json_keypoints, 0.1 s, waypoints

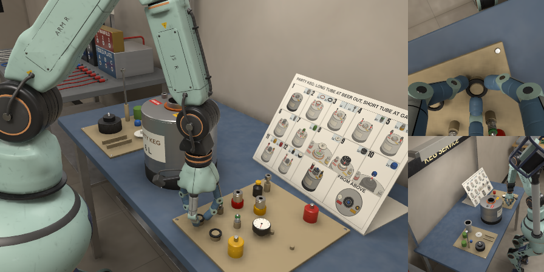R 251 -205 22, 0 1 -100, 77 64 1, 24, tips 0 -20 146, 18 10 147, -17 10 147. Base. Camera -136 -755 556, 53 73 -43, 81 -59 1
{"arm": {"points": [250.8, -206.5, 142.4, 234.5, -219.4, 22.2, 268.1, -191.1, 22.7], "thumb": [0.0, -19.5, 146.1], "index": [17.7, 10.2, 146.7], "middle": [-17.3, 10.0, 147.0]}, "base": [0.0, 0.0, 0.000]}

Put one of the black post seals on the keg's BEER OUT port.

{"arm": {"points": [250.6, -206.4, 146.4, 240.5, -214.1, 26.3, 262.1, -196.5, 26.6], "thumb": [0.0, -16.9, 145.0], "index": [10.0, 7.9, 143.5], "middle": [-6.9, 5.9, 142.3]}, "base": [-0.4, 0.0, -0.001]}
